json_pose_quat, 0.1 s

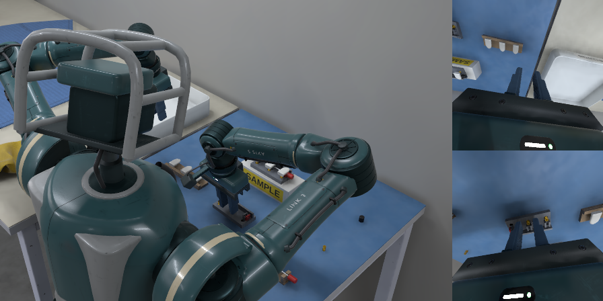R 351 48 38, 18 1 -98, 2 100 1, 22. L 369 320 158, 18 0 -98, 1 100 0, 24. Base. Camera -354 -643 903, 57 57 -58, 71 -70 2
{"right": {"position": [0.351, 0.048, 0.038], "rotation": [0.090, 0.008, 0.996, 0.005], "gripper": 0.022}, "left": {"position": [0.369, 0.320, 0.158], "rotation": [0.091, 0.004, 0.996, 0.000], "gripper": 0.024}, "base": [0.000, 0.000, 0.000]}

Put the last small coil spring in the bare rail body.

{"right": {"position": [0.357, 0.026, 0.056], "rotation": [0.089, 0.009, 0.996, 0.004], "gripper": 0.025}}
